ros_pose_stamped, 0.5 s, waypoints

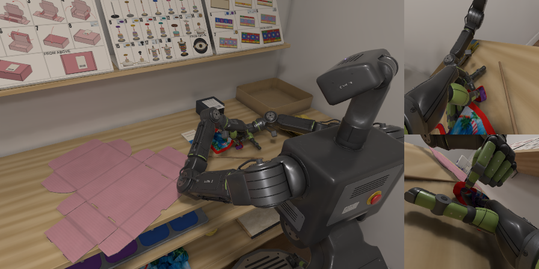R 549 -13 715, 9 46 -88, 16 87 47, 96, tips 122 2 32, 24 129 112, 5 140 114, -15 129 111, -33 116 94. L 485 -4 790, 8 -28 -96, 10 96 -28, 0, tips 22 -39 124, 21 -50 113, 5 -38 67, -10 -38 58, -21 -38 55. Base. Camera -291 546 1466, 75 -34 -57, -40 -91 2
right_pose: {position: {x: 0.5488, y: -0.0135, z: 0.7147}, orientation: {x: 0.090, y: 0.967, z: 0.239, w: 0.026}}
right_gripper: {position: 0.0960}
right_thumb: {thumb_x: 0.1222, thumb_y: 0.0015, thumb_z: 0.0321}
right_index: {index_x: 0.0237, index_y: 0.1288, index_z: 0.1117}
right_middle: {middle_x: 0.0051, middle_y: 0.1398, middle_z: 0.1139}
right_ring: {ring_x: -0.0150, ring_y: 0.1292, ring_z: 0.1111}
right_little: {little_x: -0.0330, little_y: 0.1156, little_z: 0.0935}
left_pose: {position: {x: 0.4847, y: -0.0036, z: 0.7897}, orientation: {x: 0.044, y: 0.988, z: -0.141, w: 0.048}}
left_gripper: {position: 0.0000}
left_thumb: {thumb_x: 0.0224, thumb_y: -0.0386, thumb_z: 0.1237}
left_index: {index_x: 0.0210, index_y: -0.0497, index_z: 0.1128}
left_middle: {middle_x: 0.0055, middle_y: -0.0382, middle_z: 0.0671}
left_ring: {ring_x: -0.0101, ring_y: -0.0376, ring_z: 0.0584}
left_little: {little_x: -0.0212, little_y: -0.0375, little_z: 0.0548}
base: {forward: 0.0000, left: 0.0000, turn_left: 0.000}

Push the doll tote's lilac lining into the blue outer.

right_pose: {position: {x: 0.5488, y: -0.0135, z: 0.7132}, orientation: {x: 0.090, y: 0.968, z: 0.233, w: 0.025}}
right_thumb: {thumb_x: 0.1226, thumb_y: 0.0014, thumb_z: 0.0314}
right_index: {index_x: 0.0233, index_y: 0.1263, index_z: 0.1136}
right_middle: {middle_x: 0.0040, middle_y: 0.1393, middle_z: 0.1141}
right_ring: {ring_x: -0.0150, ring_y: 0.1283, ring_z: 0.1117}
right_little: {little_x: -0.0331, little_y: 0.1155, little_z: 0.0936}
left_pose: {position: {x: 0.4847, y: -0.0036, z: 0.7897}, orientation: {x: 0.045, y: 0.988, z: -0.141, w: 0.048}}
left_gripper: {position: 0.0173}
left_thumb: {thumb_x: 0.0204, thumb_y: -0.0156, thumb_z: 0.1247}
left_index: {index_x: 0.0210, index_y: -0.0569, index_z: 0.1210}
left_middle: {middle_x: 0.0055, middle_y: -0.0382, middle_z: 0.0665}
left_ring: {ring_x: -0.0103, ring_y: -0.0375, ring_z: 0.0585}
left_little: {little_x: -0.0201, little_y: -0.0368, little_z: 0.0555}
base: {forward: -0.0001, left: -0.0001, turn_left: 0.000}
